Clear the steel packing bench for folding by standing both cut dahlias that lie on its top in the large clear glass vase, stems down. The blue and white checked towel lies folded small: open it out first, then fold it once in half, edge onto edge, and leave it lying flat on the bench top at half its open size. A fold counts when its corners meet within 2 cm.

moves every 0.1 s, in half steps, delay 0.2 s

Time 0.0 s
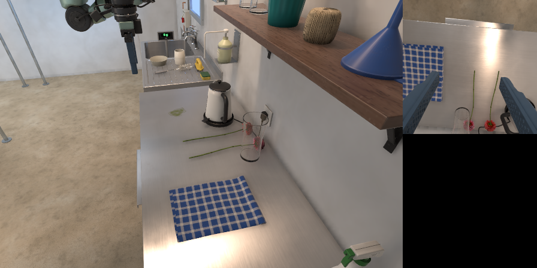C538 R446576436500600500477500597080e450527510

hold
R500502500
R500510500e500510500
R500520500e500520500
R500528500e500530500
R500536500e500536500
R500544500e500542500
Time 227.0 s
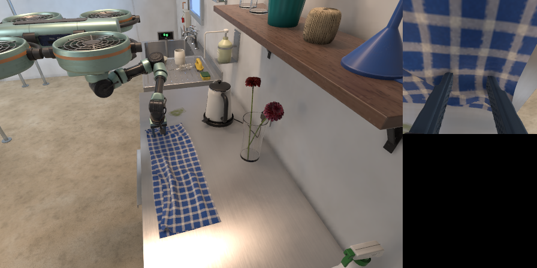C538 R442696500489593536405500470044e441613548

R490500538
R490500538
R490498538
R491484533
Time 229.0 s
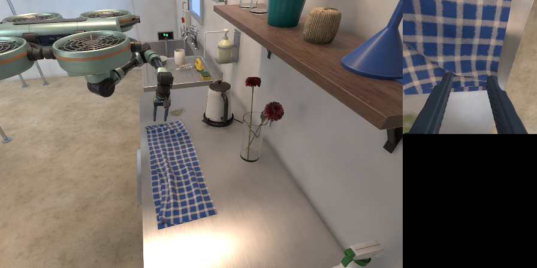C538 R445676503479597508405482473044e423608566

R533482368495502487500
R532484367495502487497
R531488369492502486500
R530490370490500487500
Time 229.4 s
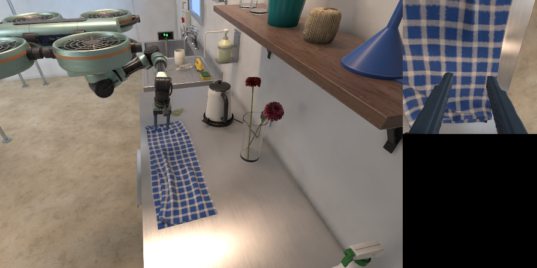C538 R452672476488599505404490475044e438605549

R527494374491500489500
R525500375491500492500
R522504377489500493500
R521506380489502493500
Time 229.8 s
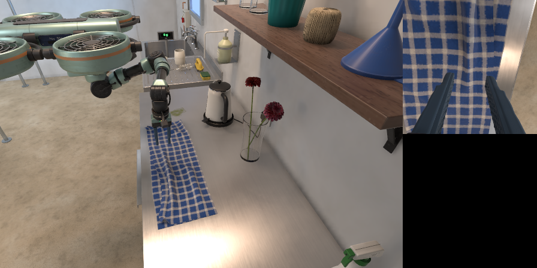C538 R458670448497600500403497476041e448603525

R519510383489502493500
R515514385489500493500
R514518388488500495500
R514518391489500497500
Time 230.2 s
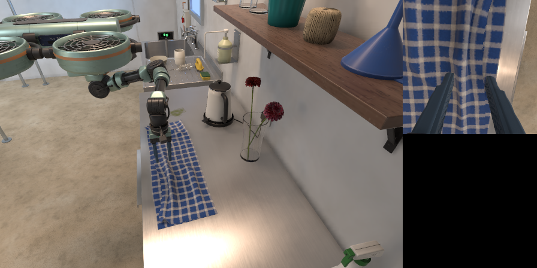C538 R462672422501600493403500477041e451607504

R514520391488500495500
R513520389486500496500
R514520391486500496500
R513524398488500495500
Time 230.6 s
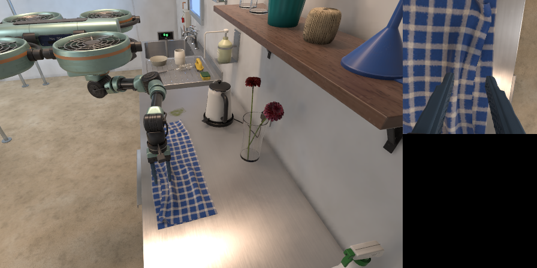C538 R464676397504599484403500477041e448612483

R510538425491500496500
R508546454
R507532480
R504512495
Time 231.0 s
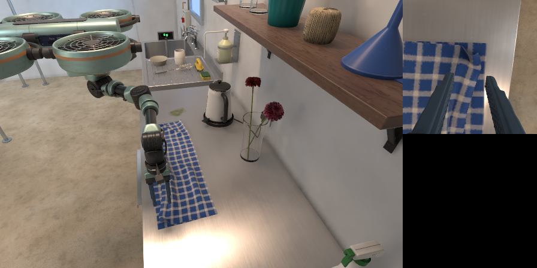C538 R466682378505597478403500477041e439619465

hold
hold
hold
R501518490496500500500
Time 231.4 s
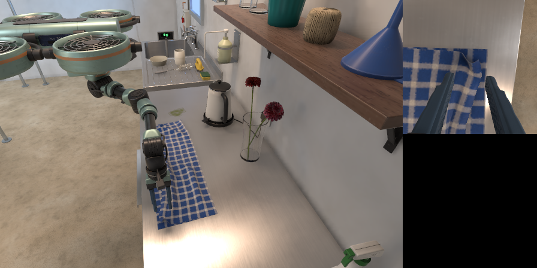C538 R467685376506597477403500477041e437622462

R499534482493500500500
R498538485
R500534491497500499500
R502528496
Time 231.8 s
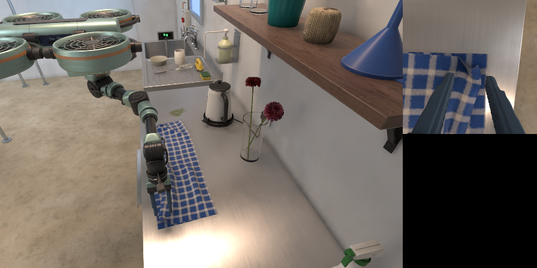C538 R467690374506596474403500477041e437624461

R500524500
R500514500
hold
hold
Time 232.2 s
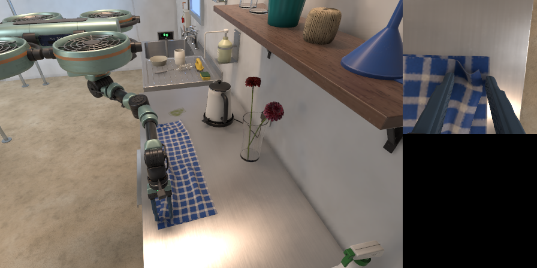C538 R467696373506596473403500477041e436628461

R500500500
R500500500500500500460
hold
hold
hold
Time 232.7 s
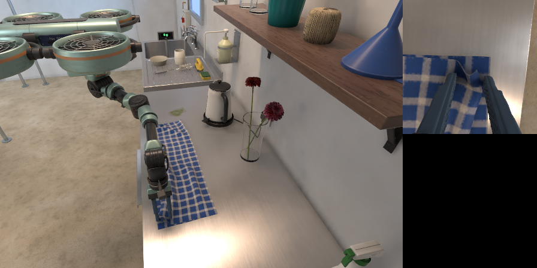C538 R467696373506596473403500477028e436628461

hold
hold
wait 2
R500486496
R500472491497500499500
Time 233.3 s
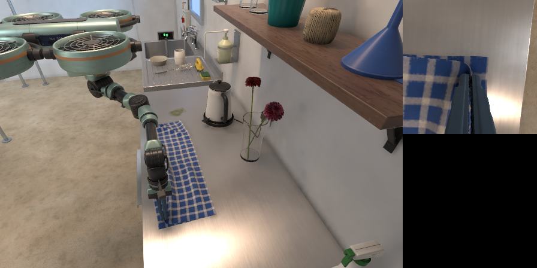C538 R467696373506596473403500477002e436628461

R498470480492500498500
R497478474486500496500
R495484471484500496500
R496488472484500496500
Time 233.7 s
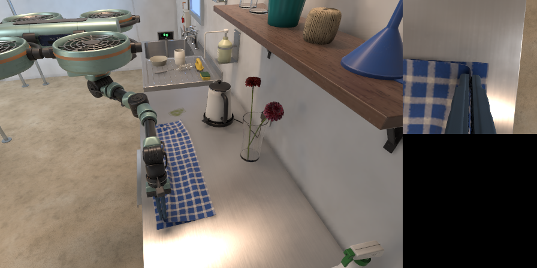C538 R466691370507595469403500477002e436626461

R496494481487500498500
R499498494
hold
hold
